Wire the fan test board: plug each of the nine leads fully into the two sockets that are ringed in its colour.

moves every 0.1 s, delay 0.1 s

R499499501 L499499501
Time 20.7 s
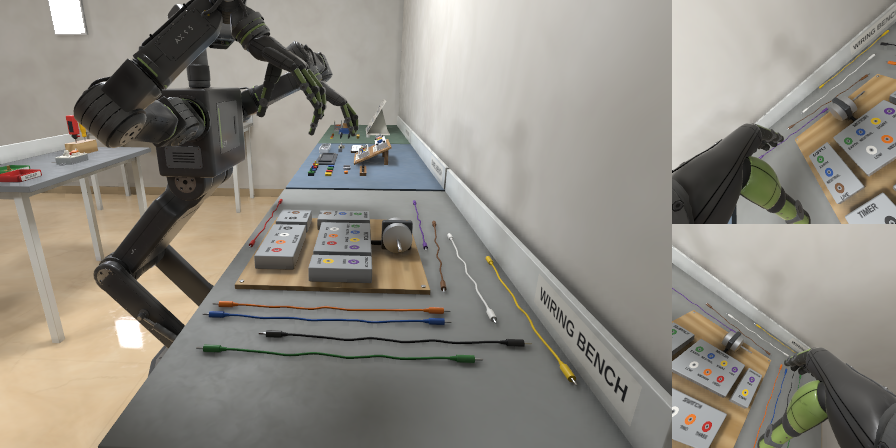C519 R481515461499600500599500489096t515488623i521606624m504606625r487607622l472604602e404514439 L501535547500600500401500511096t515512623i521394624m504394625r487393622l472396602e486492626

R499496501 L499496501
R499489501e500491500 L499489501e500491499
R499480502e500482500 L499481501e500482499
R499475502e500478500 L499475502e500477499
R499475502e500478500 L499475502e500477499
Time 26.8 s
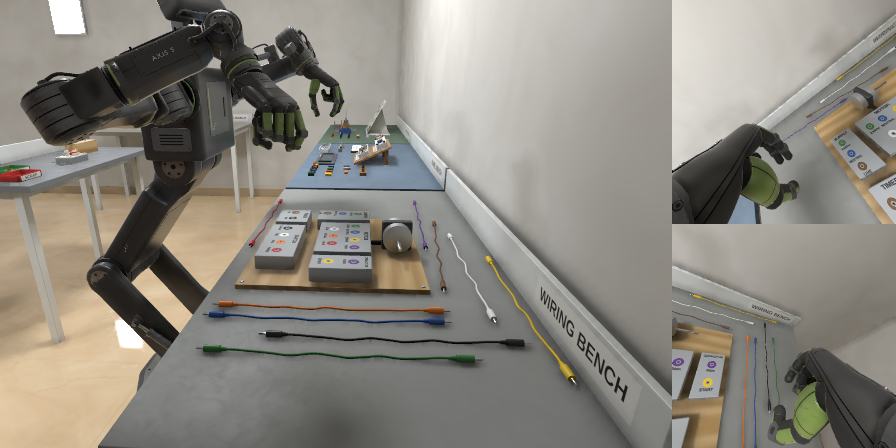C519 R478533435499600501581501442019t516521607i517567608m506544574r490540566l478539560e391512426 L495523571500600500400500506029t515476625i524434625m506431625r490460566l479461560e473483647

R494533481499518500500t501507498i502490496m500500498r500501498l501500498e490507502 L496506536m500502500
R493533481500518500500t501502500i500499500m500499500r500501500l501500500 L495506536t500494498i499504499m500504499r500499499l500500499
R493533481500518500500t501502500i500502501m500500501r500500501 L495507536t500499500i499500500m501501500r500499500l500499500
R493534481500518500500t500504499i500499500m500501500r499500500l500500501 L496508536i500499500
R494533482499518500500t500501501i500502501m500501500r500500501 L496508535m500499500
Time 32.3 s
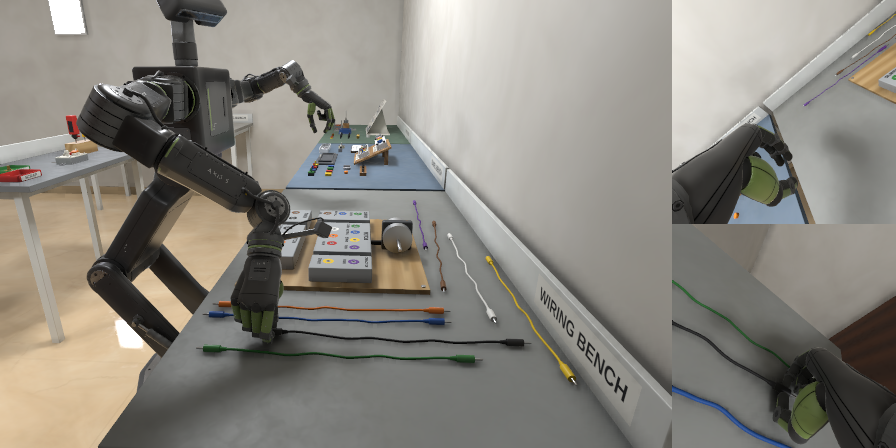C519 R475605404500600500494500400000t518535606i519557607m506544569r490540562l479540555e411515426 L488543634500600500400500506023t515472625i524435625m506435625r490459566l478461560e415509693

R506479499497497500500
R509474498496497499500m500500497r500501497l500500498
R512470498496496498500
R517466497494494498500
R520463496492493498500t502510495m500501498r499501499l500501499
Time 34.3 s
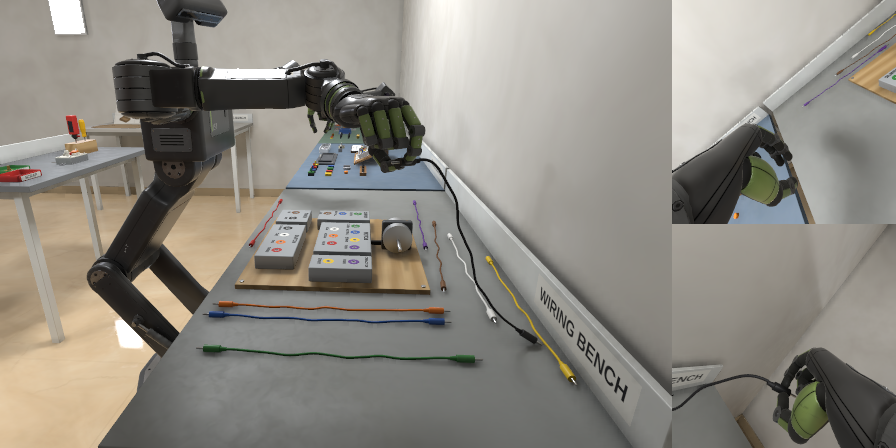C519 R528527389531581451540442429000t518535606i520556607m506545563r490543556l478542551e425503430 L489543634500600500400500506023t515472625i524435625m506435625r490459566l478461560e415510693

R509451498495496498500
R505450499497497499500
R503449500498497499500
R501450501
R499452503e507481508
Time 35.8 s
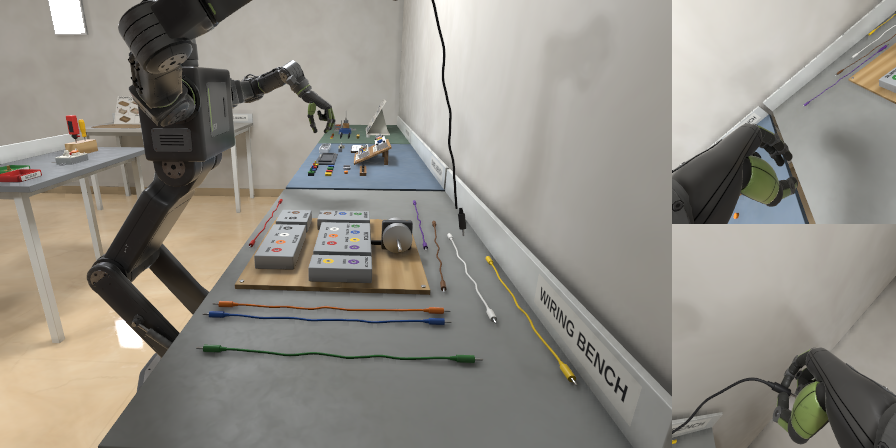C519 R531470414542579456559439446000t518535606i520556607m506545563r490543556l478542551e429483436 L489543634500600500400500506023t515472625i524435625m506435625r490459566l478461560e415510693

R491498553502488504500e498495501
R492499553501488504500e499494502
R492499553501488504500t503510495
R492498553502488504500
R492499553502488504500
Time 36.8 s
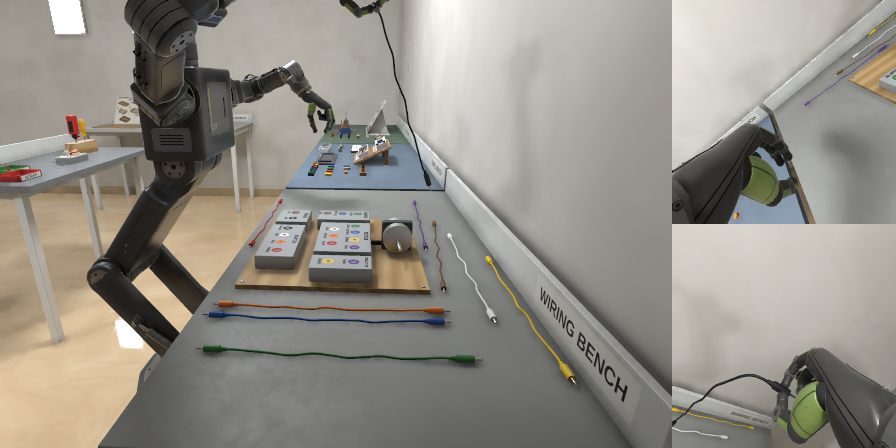C519 R522470473545587479584451476000t519535606i520556607m506545563r490543556l478542551e431476440 L489543634500600500400500506023t515472625i524435625m506435625r490459566l478461560e415510693

R492499552501488504500
R492499552501488504500e512487515
R492498552502488503500e512486517
R492498552502488503500e513487519
R492499552501488504500e514489521
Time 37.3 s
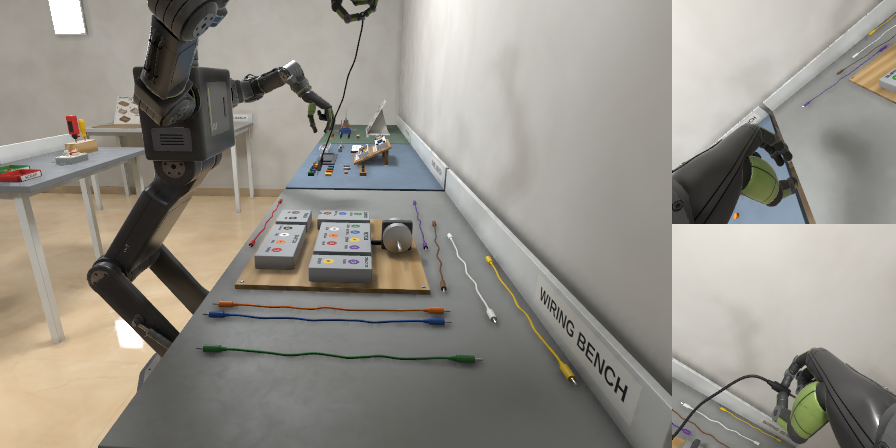C519 R518470502542590490590457495000t519535606i520556607m506545563r490543556l478542551e438469449 L489543634500600500400500507023t515472625i524435625m506435625r490459566l478461560e415509693

R492499552501488504500e515489522
R492498552502488503500e515490523
R492498551502488503500e515490525
R492500550501489503500e515492526
R492501549501489503500e515493526
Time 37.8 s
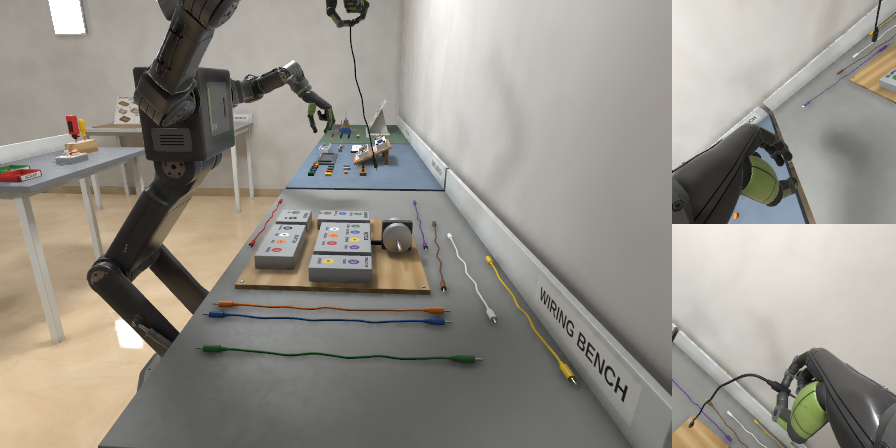C519 R515470532536593501592464514000t519535606i520556607m506545563r490543556l478542551e446463461 L489543634500600500400500506023t515472625i524435625m506435625r490459566l478461560e415510693

R493505544502490503500e514496523
R494509539502491503500e513499520
R495515532501492502500e512503516
R496520526501493502500e511505512
R496525520501495502500
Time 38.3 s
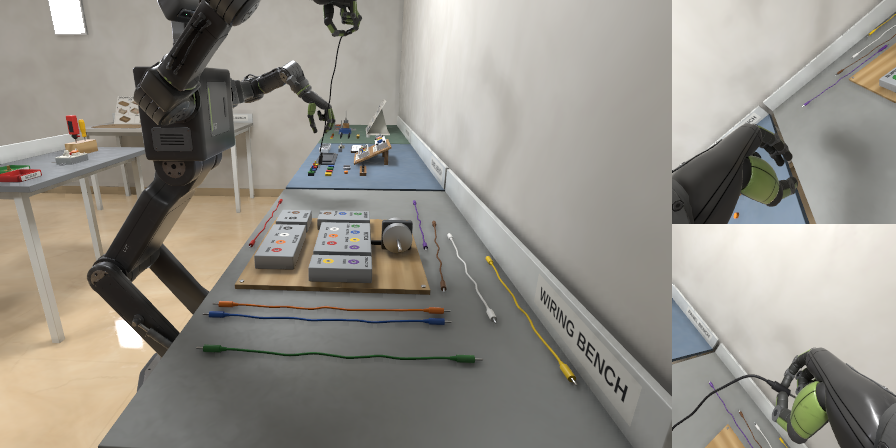C519 R511475556530595509590469530000t519535606i520556607m506545563r490543556l478542551e454461473 L489543634500600500400500506023t515472625i524435625m506435625r490459566l478461560e415510693

R496529515501496501500
R498535509
R499539504501499501500
R500540500502500502500e508515494
R501541497502500503500e507516493
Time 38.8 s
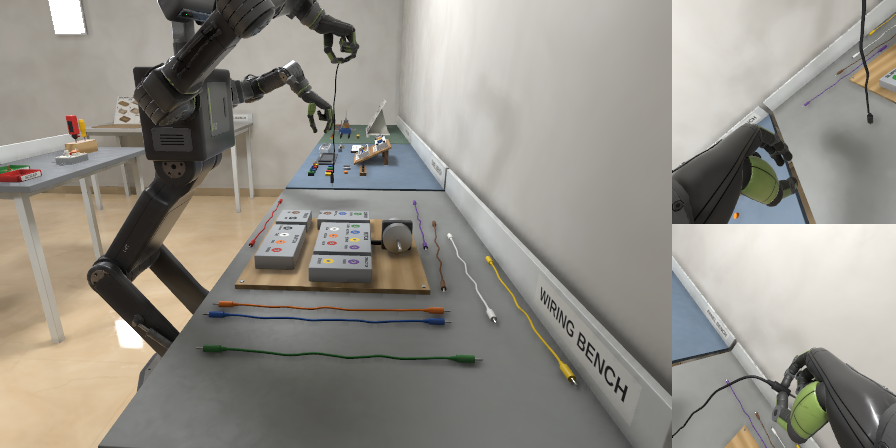C519 R510492564527596512589470536000t519535606i520556607m506545563r490543556l478542551e459468474 L489543634500600500400500506023t515472625i524435625m506435625r490459566l478461560e415510693

R502539496503500505500e508518493
R503538495504501507500 L499499498
R504536494505502509500 L502499493499500500500
R505535493506501510500 L505499486497500500500
R507533491508502512500 L510498474493499500500
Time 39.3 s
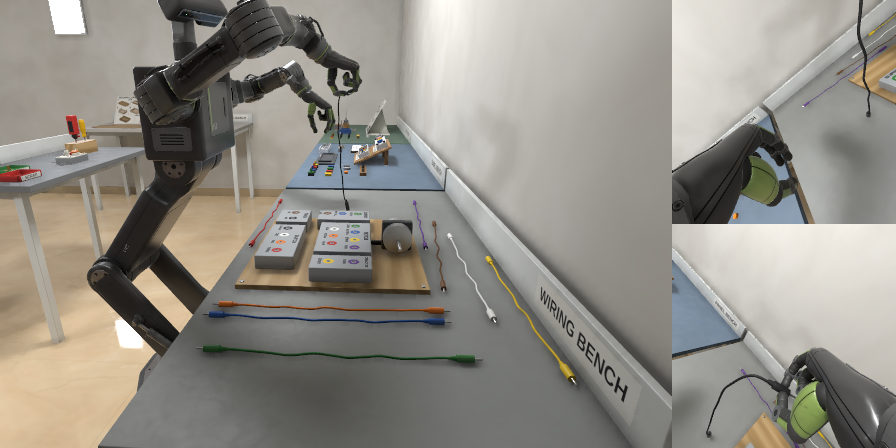C519 R511514563517597517592478533000t519535606i520556607m506545563r490543556l478542551e464478470 L489543633500600499400500507023t515472625i524435625m506435625r490459566l478461560e416509693

R508532490509502514500 L514497463490499500500
R509531490509502515500e503523490 L517497455488500500500e535493490
R508528491508502514500 L517497455488500499500
R504516494506501508500 L510496472492500499500
R499504498502500503500 L501498490
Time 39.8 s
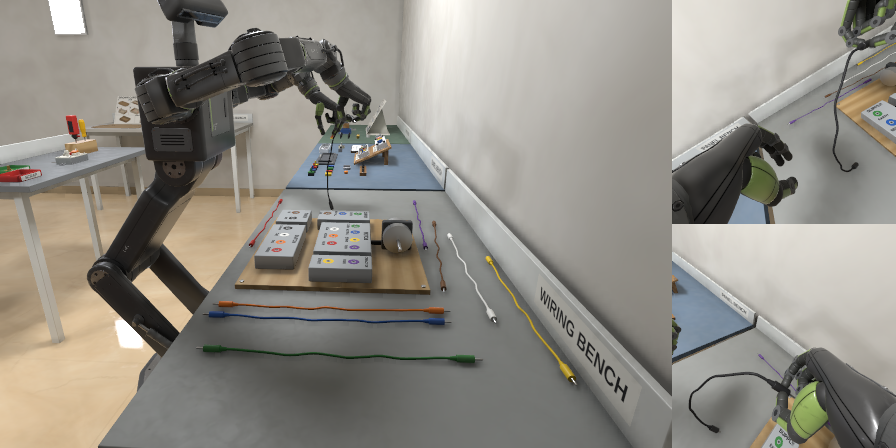C519 R515532559493594532596498527000t519535606i520556607m506545563r490543556l478542551e466492464 L497542613500598481400501506023t515472625i524435625m506435625r490459566l478461560e433506689

R497498500500500500500
hold
hold
hold
R500500497 L500499498
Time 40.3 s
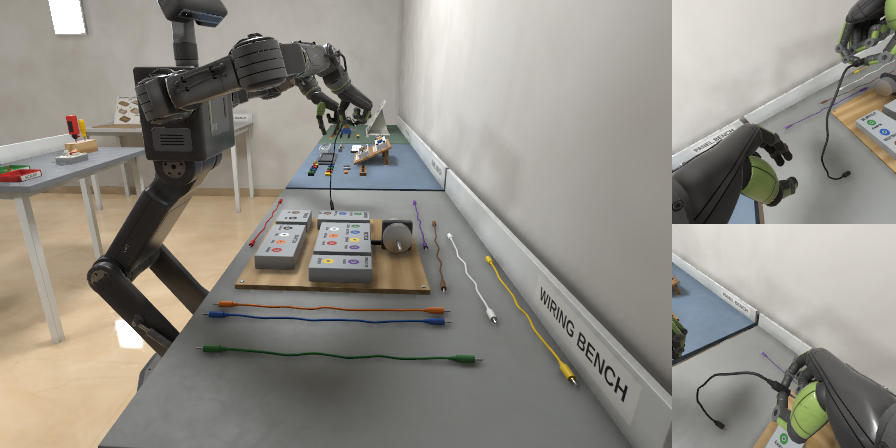C519 R515533559491594534596500527000t519535606i520556607m506545563r490543556l478542551e466493464 L498542611500598479400501506023t515472625i524435625m506435625r490459566l478461560e435506688

R499500497 L500498498
hold
hold
hold
R503512495504501507500 L507497478495499500500
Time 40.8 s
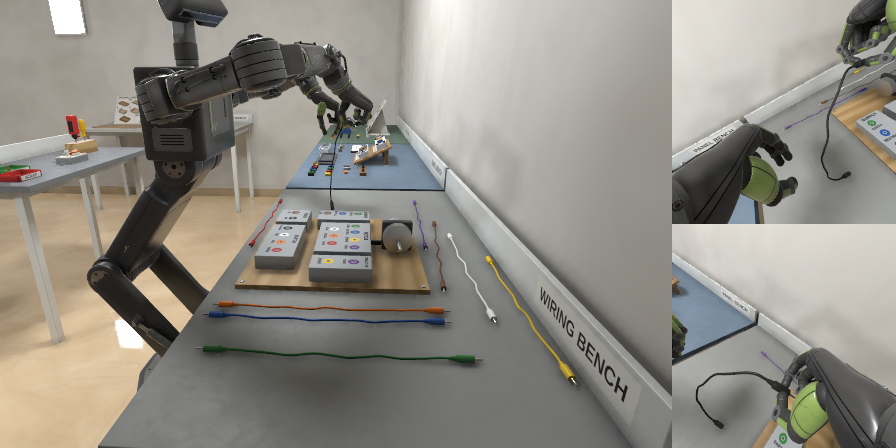C519 R516534558491594534596500527000t519535606i520556607m506545563r490543556l478542551e466493463 L498542610500598479400501506023t515472625i524435625m506435625r490459566l478461560e435506688

R507526491508502514500 L516496457489499500500
R510533488510502516500 L520496449487500500500
R510531488510502515500 L519496449486500500500e535499479
R507528491509502514500 L518496451486499500500e533499478
R505526493508502513500 L517496452486499499500
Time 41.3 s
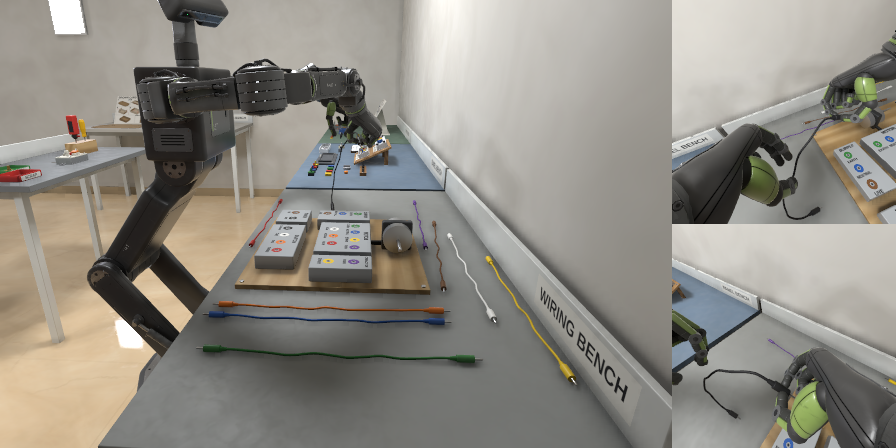C519 R519548554470583548595520525000t519535606i520556607m506545563r490543556l478542551e466505461 L507540587500591459400502504023t515472625i524435625m506435625r490459566l478461560e451506680

R504523493507502512500 L518498452486499499500
R504519494506502510500 L520501452486499499500
R504516495505501508500e501513503 L521506454487500499500
R503513496504501506500e501511503 L520511459487500500500
R501508497503501504500e501508502 L516517471489499500500
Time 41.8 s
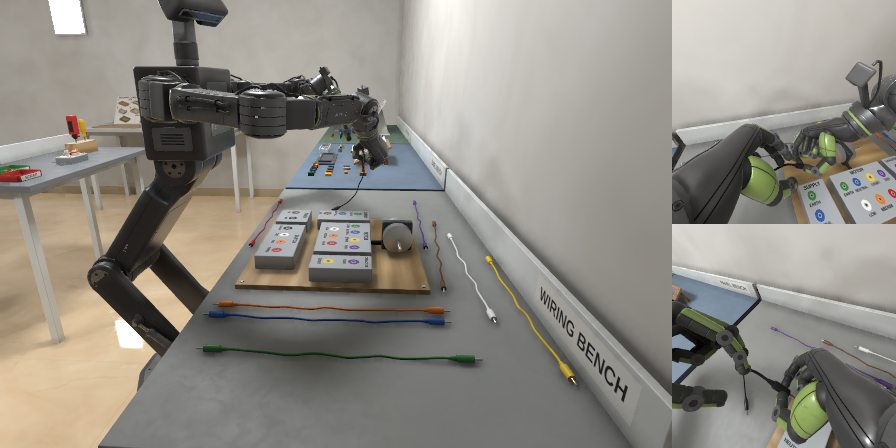C519 R522558552456569558590535526000t519535606i520556607m506545563r490543556l478542551e467516461 L519541561501578438400503503023t515472625i524435625m506435625r490459566l478461560e467510665

R499506499502500503500e500506501 L512521485492499499500
L506519499
R499499500 L502517508
L500513509
L500508506
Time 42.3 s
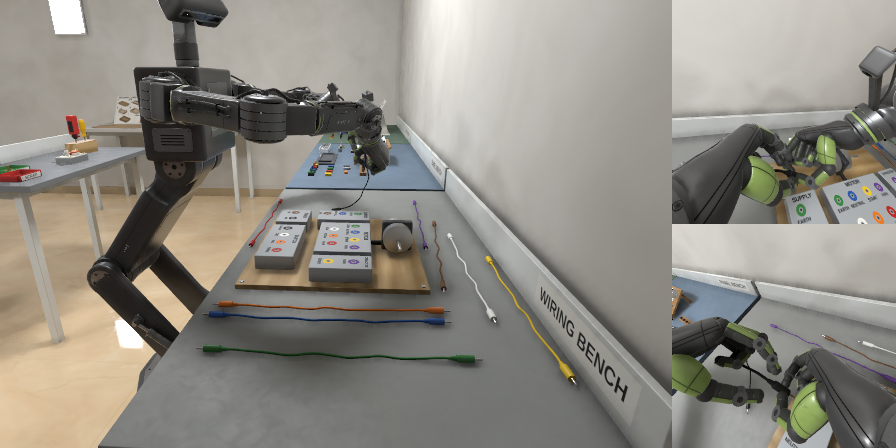C519 R522561551454566560589538526000t519535606i520556607m506545563r490543556l478542551e467518462 L524551556502572431400504502023t515472625i524435625m506435625r490459566l478461560e470520661

R499499500 L500503503500500500500
hold
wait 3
R498498501 L498498500
L497498500
R498498501
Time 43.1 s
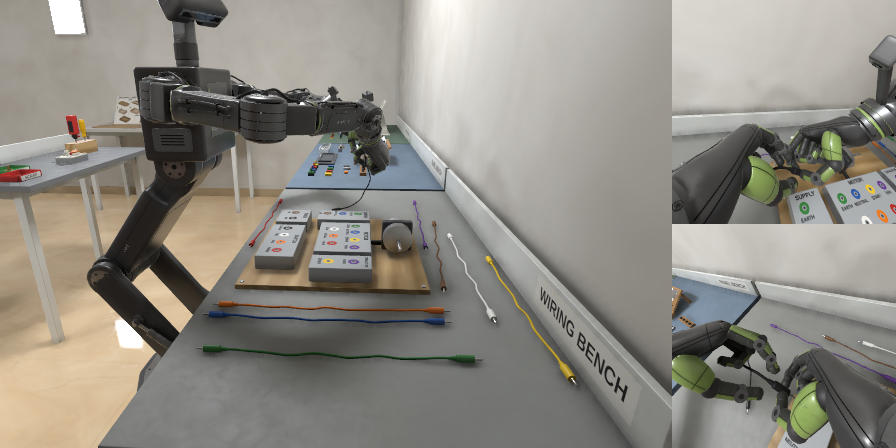C519 R522561551454566560589538526000t519535606i520556607m506545563r490543556l478542551e467518462 L524553557501572430400504502023t515472625i524435625m506435625r490459566l478461560e469521662

hold
L499499500
hold
R499499500
L499500498
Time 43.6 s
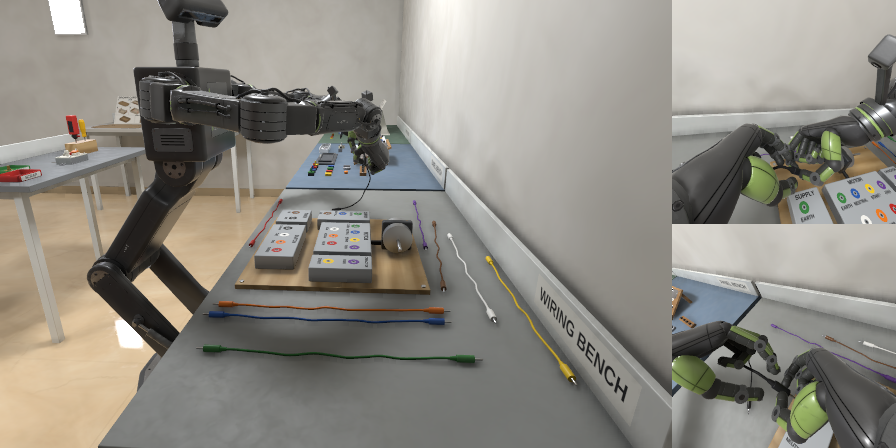C519 R522560551454566560589538526000t519535606i520556607m506545563r490543556l478542551e467518462 L523553557501572430400504502023t515472625i524435625m506435625r490459566l478461560e469521662

L499502495
L498504493501499499500
L498504493r500501500
L498503494
hold
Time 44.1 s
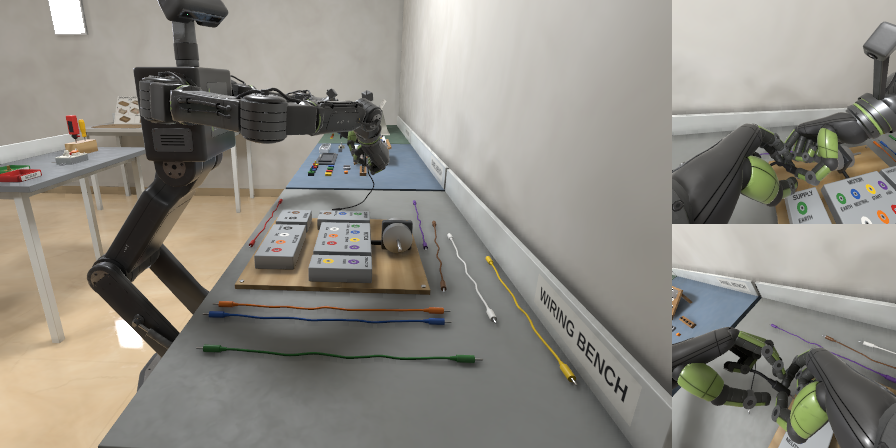C519 R522561551454566560589538526000t519535606i520556607m506545563r490543556l478542551e467518462 L523555555503572431400504501023t515472625i524435625m506435625r490460566l478461560e470523660

L499499499
hold
hold
Lt500497500i500502500m500502500
Lt500494500i500505500m500504500
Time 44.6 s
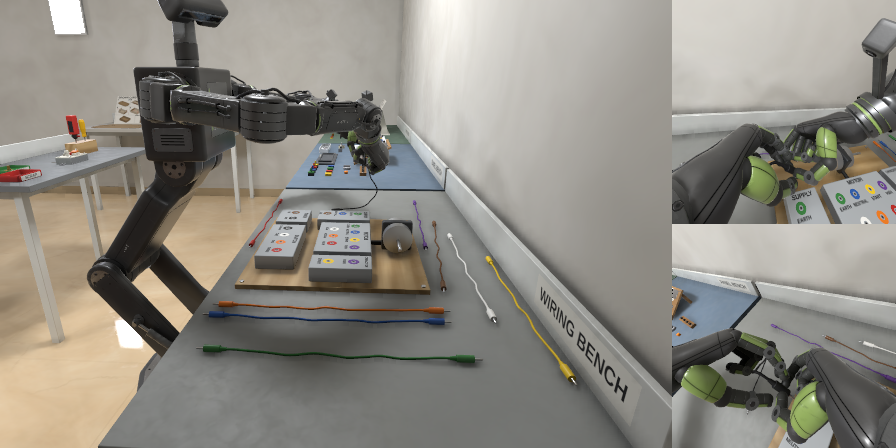C519 R522561551454566560589538526000t519535606i520556607m506545563r490543556l478542551e467518462 L523555554503572431400505501023t515472625i524435625m506435625r490460566l478461560e471523660

Lm500504500
Lt500495500i500505500m500504500
Lt500495500i500505500m500504500
Lt500495500i500505500m500504500
Lt500495500i500505500m500505500
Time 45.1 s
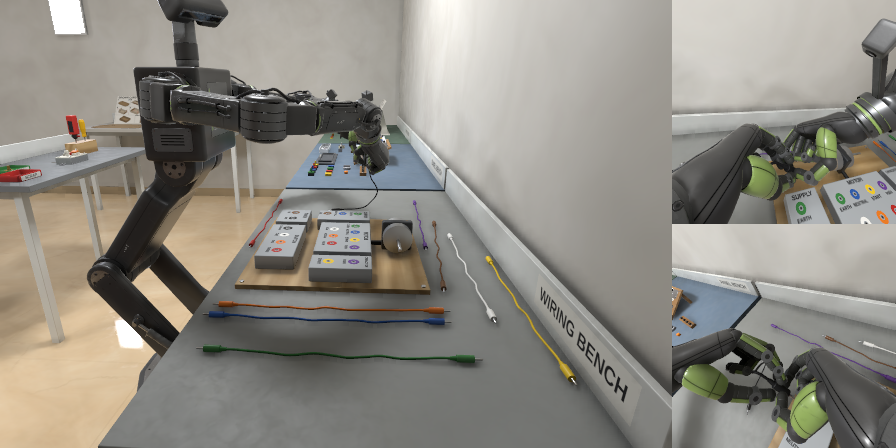C519 R522561551454566560589538526000t519535606i520556607m506545563r490543556l478542551e467518462 L523555554503572431400505501010t515465625i524441626m506440625r490460566l478461560e471523660

L499499500501500500500t500500499i500500499m500505500
Lt500500499i500500499m500505500
Lt500493498i499504499m500501499
Lt501486496i499508498m500503497r500499498l501499498
Lt501484495i498509498m500504497r500500497
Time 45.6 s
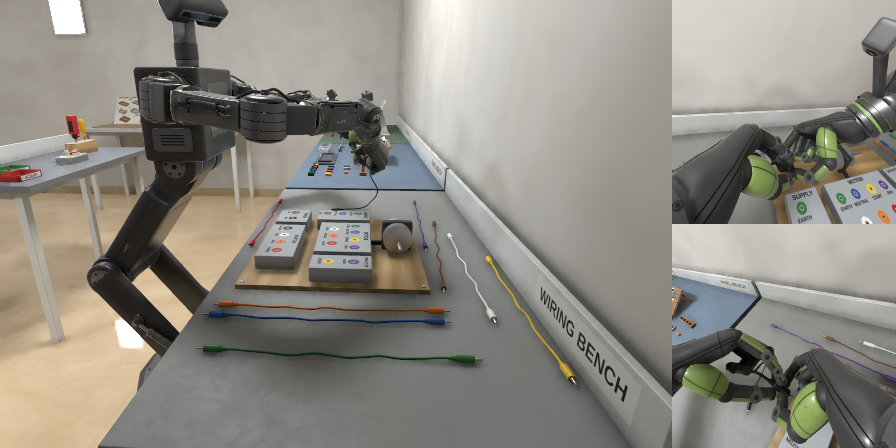C519 R522561551454566560589538526000t519535606i520556607m506545563r490543556l478542551e467518462 L523555554503573432400504501005t515463624i524443626m506445625r490460566l478461560e471523659

Lt501485495r500500497l501500497
Lr500500497l501500497
Lr500500497
Lr500500497l500500498
Lr500500497l500500498
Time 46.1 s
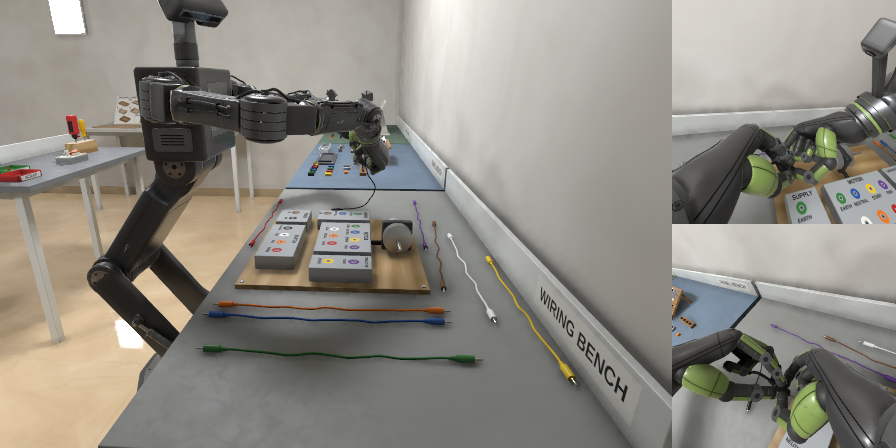C519 R522561551454566560589538526000t519535606i520556607m506545563r490543556l478542551e467518462 L523555554502573432400504501003t515462624i524443626m506444625r490460561l479461555e471523659

hold
Lr500499497l500499498
hold
hold
Lr500499498l500499499
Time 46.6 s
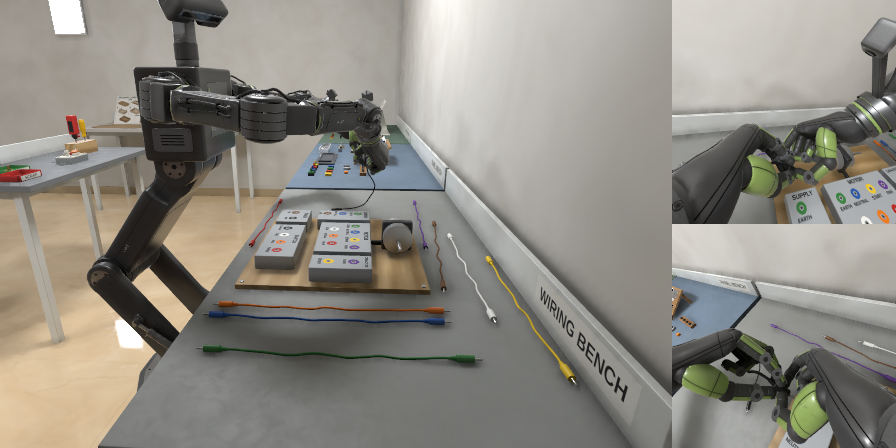C519 R522561551454566560589538526000t519535606i520556607m506545563r490543556l478542551e467518462 L523555554503573432400504501003t515462624i524443626m506444625r490459558l479460553e471523659

hold
Rt500505498i500495498
Rt499500500i500499500 Lr499498499l500499499
Rt500498500i500502500
Rt500496501i500504500
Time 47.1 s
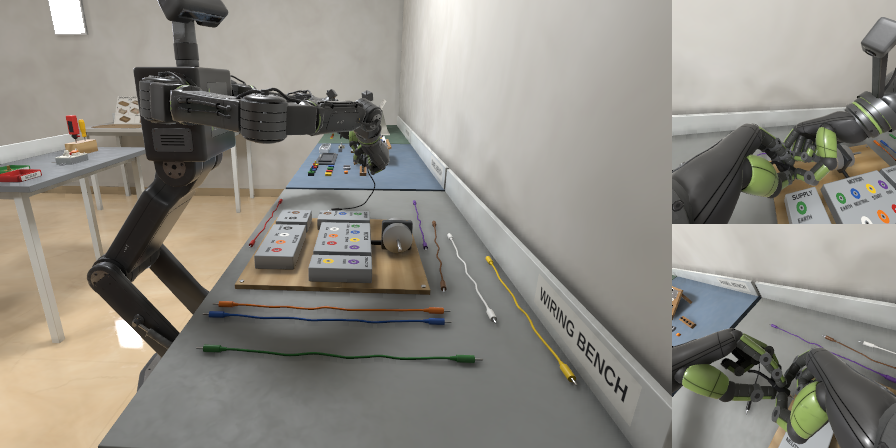C519 R522561551454566560589538526001t519534607i519557608m506545563r490543556l478542551e467518462 L523555554502573432400504501003t515462624i524443626m506444625r490458556l478458551e471523659

Rt500491500i499510499m500499503r500499502l500499501
Rt499492501i498511500m500499506r500497503l500500503
Ri498507500r500498506l500499503
Rt499499499i499502500m500500506r500499504l501498506
R499498499m500500506r500500503
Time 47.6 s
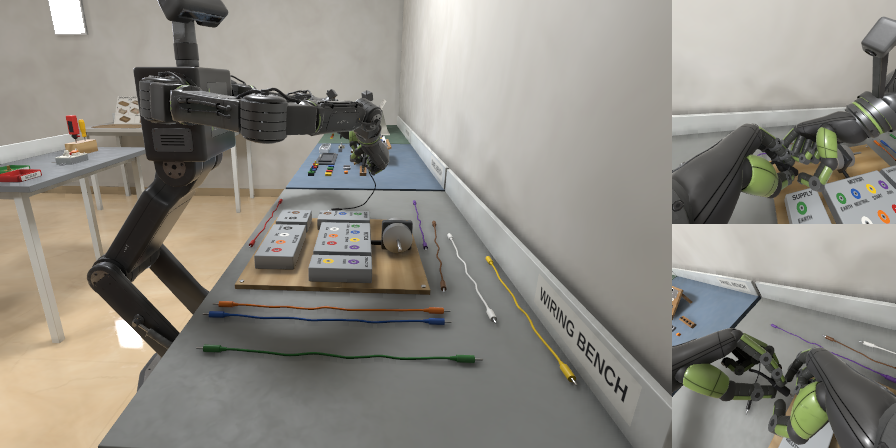C519 R522561552454566560589538526016t518525607i518569608m506544568r490540561l478541554e467518462 L523555554503573432400504501003t514461624i524444626m506444625r490457556l478458551e471523659

R500498497i500499500r500500502l500500503
R502496495r500500502l500500502 L498499500
R503494492m500500501r500500502 L497500499500501499500
R504493490r500500502 L495500498501503498500e501496499
R505493489r500500502 L491501496503507497500
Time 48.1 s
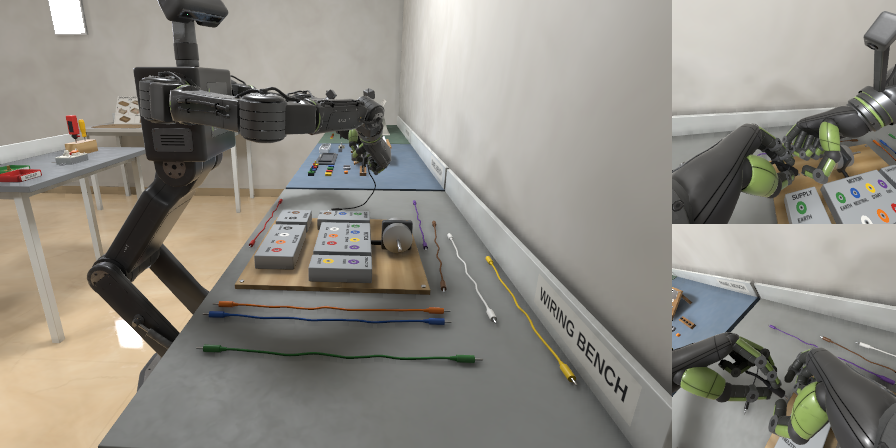C519 R523559549454566560589538527015t518526606i518568608m506544574r490540564l478539559e466517461 L523555554502573432400505502003t514461624i524444626m506444625r490457556l478458551e471523659

R505493487 L486501494504511495500
R505493485501499498500 L482503492506513493500
R505494481501498495500 L480502491506515492500
R504495477501497492500 L479501490506516492500
R504495474502496490500 L478501490506516492500
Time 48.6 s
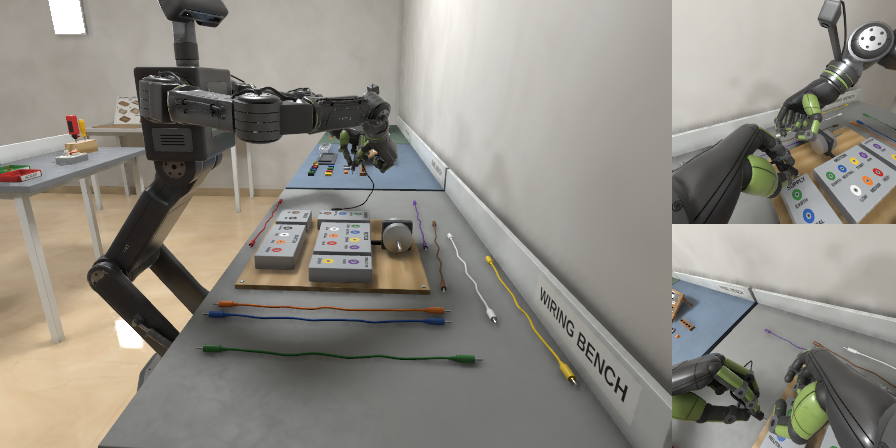C519 R527556540456568559590533529015t518526606i518568608m506544574r490540566l478539559e464517459 L514557550496579439405515526003t514461624i524444626m506444625r490457556l478458551e471520660

R504497473503495490500 L478501490507515492500
R503500472502495490500 L479500491507515493500
R502501472502496489500 L479500491507516493500e505485495
R501502472502496489500e487506487 L479501491506516492500e506484493
R500502473502495490500 L478501490506515492500
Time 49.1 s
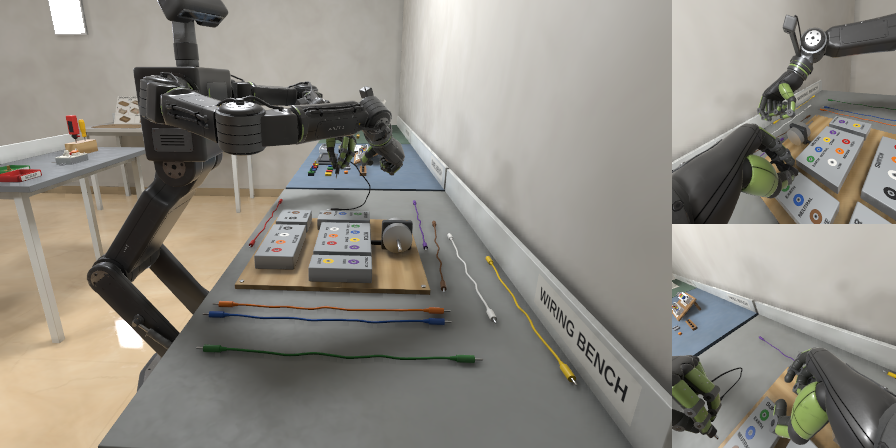C519 R529556525465573559592513537015t518526606i518568608m506544574r490540566l478539559e458521451 L503558546492587452420523555003t514461624i524444626m506444625r490457556l478458551e473515658

R500503473502495490500 L478500490506515493500
R499505473503496490500 L478501491507516493500
R499506473503496490500 L479501491507516492500
R498506473502495490500 L478502491506515492500
R498506473502495489500 L478503491506515493500
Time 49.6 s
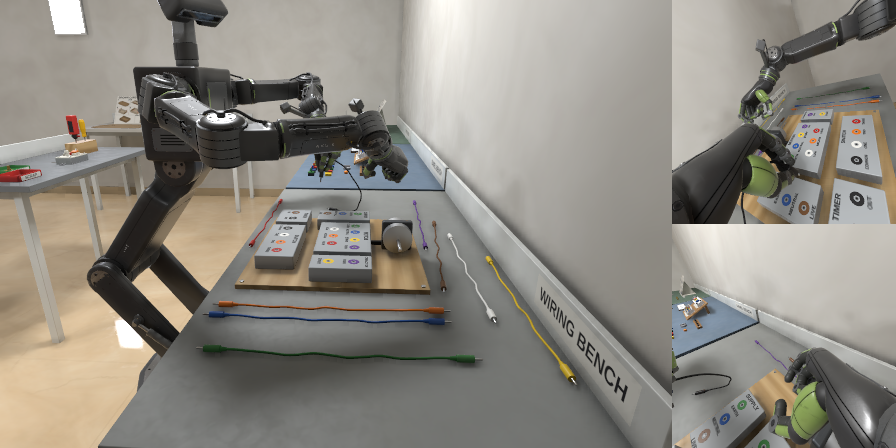C519 R530559510475576560589494545015t518526606i518568608m506544574r490540566l478539559e450526445 L492559541493593465443525578003t514461624i524444626m506444625r490457556l478458551e476507652

R498506474502496489500 L479503492506516493500
R498506474502495490500 L479505492506516492500
R498506474502495490500e495507498 L479506492506515492500
R499506474502496490500e495505498 L480508492507515492500
R499506473502496489500 L480510493507516492500e506483476
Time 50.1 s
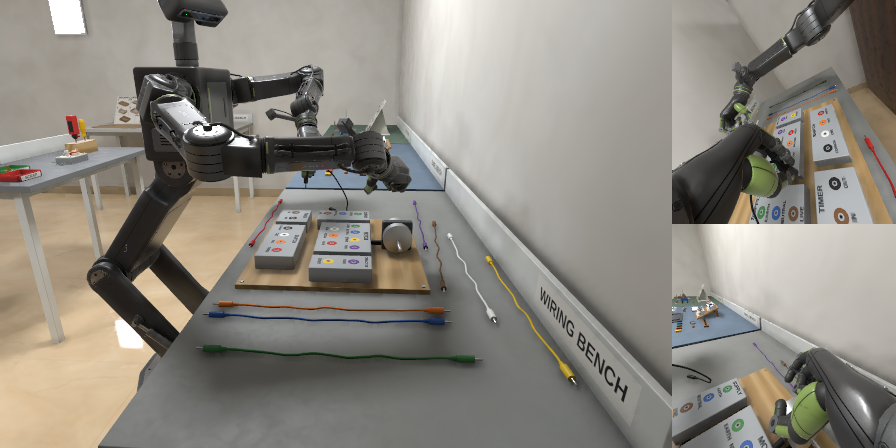C519 R530563495484577561582475552015t518526606i518568608m506544574r490540566l478539559e445531442 L481563536499597478472521594003t514461624i524444626m506444625r490457556l478458551e480500644

R499505474502495489500 L482511493506516493500
R499505476502495490500 L484514494506515493500
R499504481502496492500 L486517495506513493500
R499502487501498495500 L489518497505511494500
R499500493500499497500 L493519499503508496500
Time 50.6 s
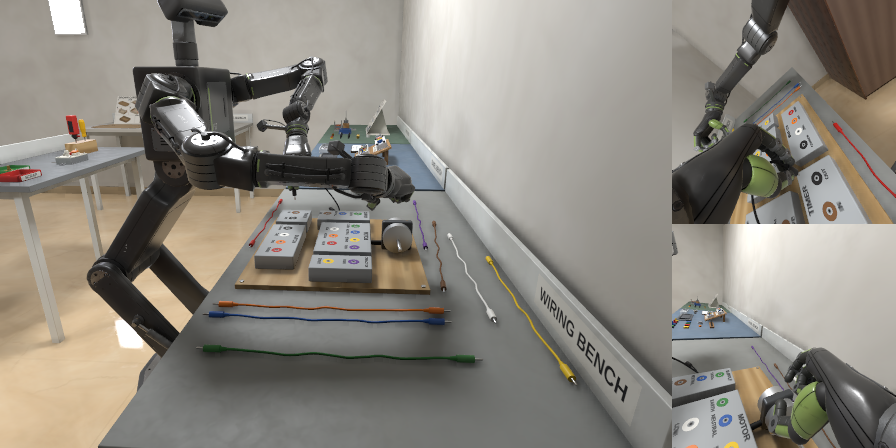C519 R530567482494577564572459556015t518526606i518568608m506544574r490540566l478539559e444535443 L473571533507599489501511599003t514461624i524444626m506444625r490457556l478458551e483494631

R499499498 L496520500
L498518501500501500500
L499512501
L499506501
hold
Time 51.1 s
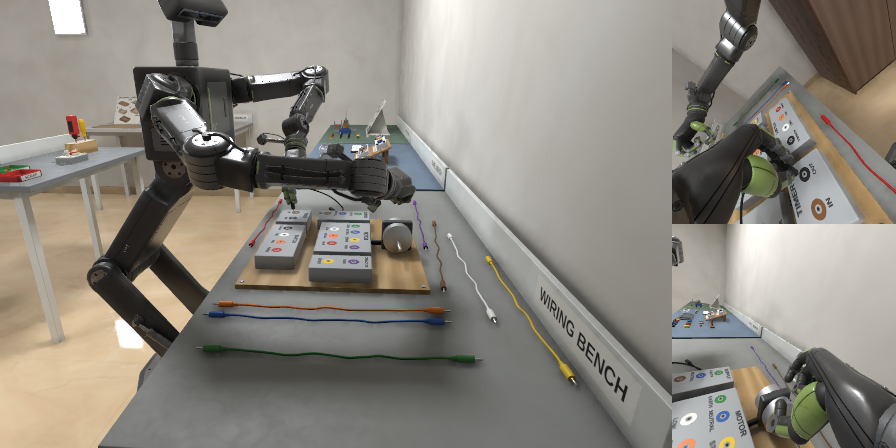C519 R531567480494577564571458557015t518526606i518568608m506544574r490540566l478539559e444535443 L472580532509599490507509599003t514461624i524444626m506444625r490457556l478458551e484501628

L499500501
hold
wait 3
L499499502
R499498502
hold
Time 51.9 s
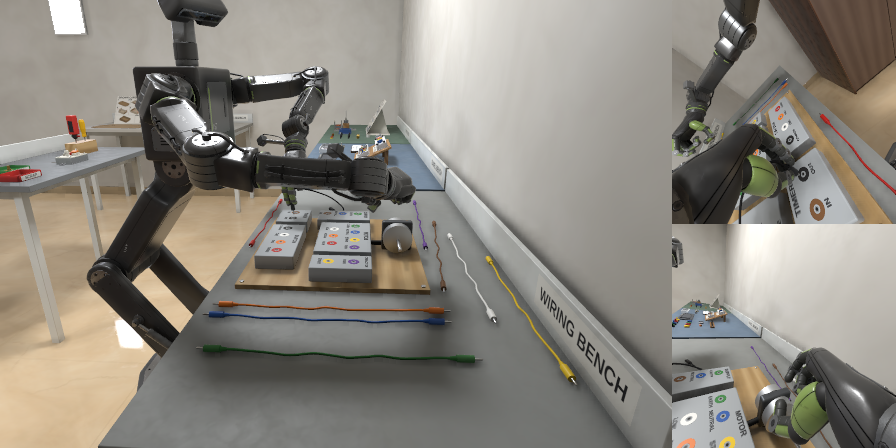C519 R530567480494577564571458557015t518526606i518568608m506544574r490540566l478539559e444535443 L472580532509599490507509599003t514461624i524444626m506444625r490457556l478458551e485502628

hold
hold
L500500501498500502500
L501502501497500504500
L500504501496500505500
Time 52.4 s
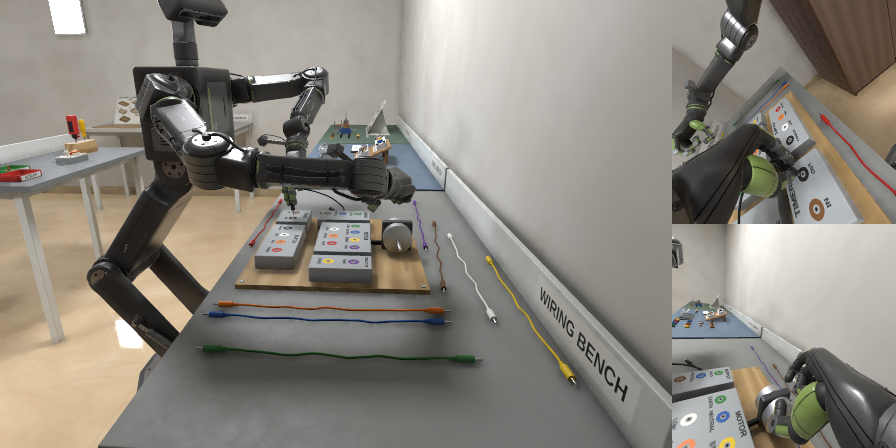C519 R530567480494577564571458557015t518526606i518568608m506544574r490540566l478539559e444535443 L472581533507599489507511599003t514461624i524444626m506444625r490457556l478458551e484502629

L500505500496500505500
L500506500498500504500
L499505500
L499503501
L499503501
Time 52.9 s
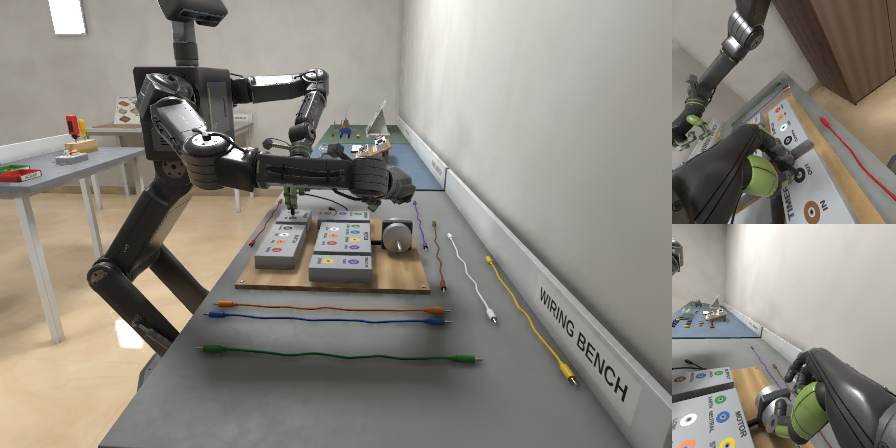C519 R531567480494577564571458557015t518526606i518568608m506544574r490540566l478539559e444535443 L472584532500599485506515599003t514461624i524444626m506444625r490457556l478458551e485504629

Lt502484494i498509496m499506497
R499499501 Lt503483494i498510496m499507497
L499501502500500500500t503481493i498511496m500508496
hold
L499501501
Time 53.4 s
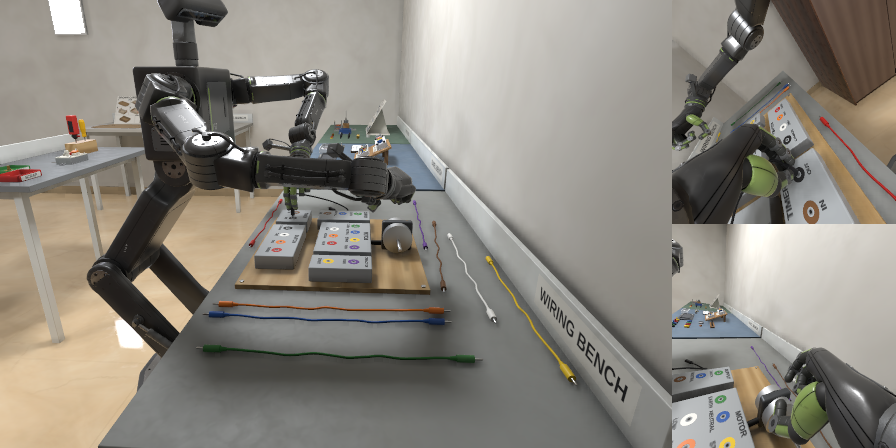C519 R530567480494577564571458557015t518526606i518568608m506544574r490540566l478539559e444535443 L472584532500599485506515599001t514460624i524444626m506445625r490457556l478458551e485504629

L499502501
L499503502
L498506503
L498507503501500500500
L498508503
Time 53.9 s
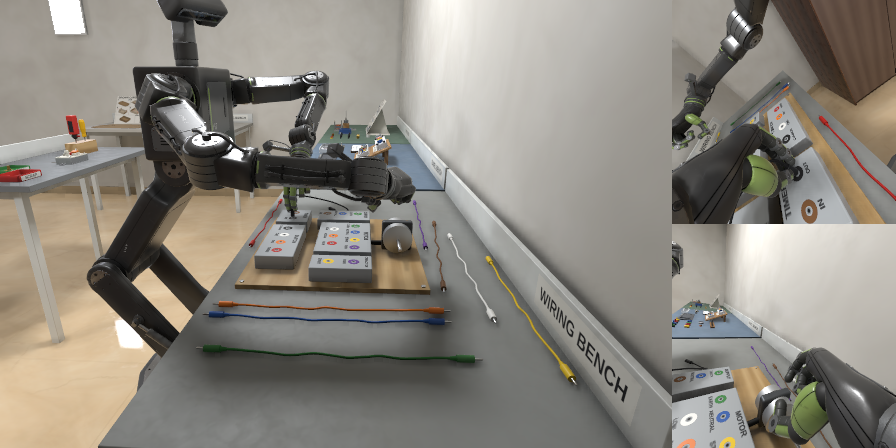C519 R530567480494577564571458557015t518526606i518568608m506544574r490540566l478539559e444535443 L472585532500599485506515599001t514460624i525444626m507445625r490457556l478458551e485505630

L498510503
L499510503501500501500
L498509503
L498507503
hold
hold
